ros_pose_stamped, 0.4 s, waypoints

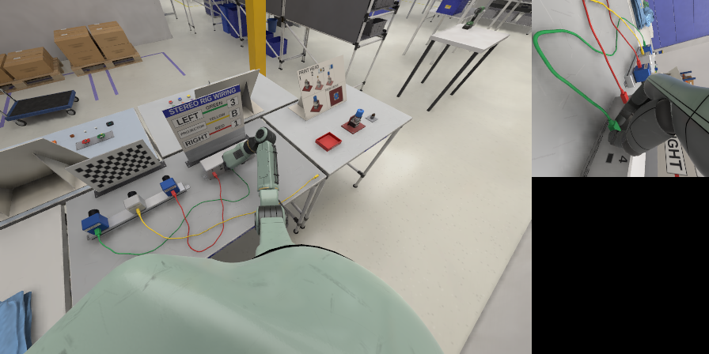R 472 507 57, 14 56 -82, -94 32 6, 4, tips 21 41 148, 21 73 150, 9 54 76, -14 52 67. Base. Head 34 54. Camera 91 41 748, 49 32 -81, 55 -83 0
pose: {position: {x: 0.4719, y: 0.5066, z: 0.0565}, orientation: {x: -0.547, y: 0.782, z: 0.198, w: 0.225}}
gripper: {position: 0.0039}
thumb: {thumb_x: 0.0214, thumb_y: 0.0408, thumb_z: 0.1482}
index: {index_x: 0.0212, index_y: 0.0734, index_z: 0.1499}
middle: {middle_x: 0.0085, middle_y: 0.0541, middle_z: 0.0757}
ring: {ring_x: -0.0135, ring_y: 0.0520, ring_z: 0.0673}
base: {forward: 0.0000, left: 0.0000, turn_left: 0.000}
head: {pan: 0.585, tilt: 0.942}

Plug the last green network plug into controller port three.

pose: {position: {x: 0.4718, y: 0.5012, z: 0.0618}, orientation: {x: -0.547, y: 0.782, z: 0.198, w: 0.225}}
gripper: {position: 0.0154}
thumb: {thumb_x: 0.0201, thumb_y: 0.0321, thumb_z: 0.1484}
index: {index_x: 0.0206, index_y: 0.0793, index_z: 0.1500}
middle: {middle_x: 0.0085, middle_y: 0.0531, middle_z: 0.0817}
ring: {ring_x: -0.0135, ring_y: 0.0503, ring_z: 0.0750}
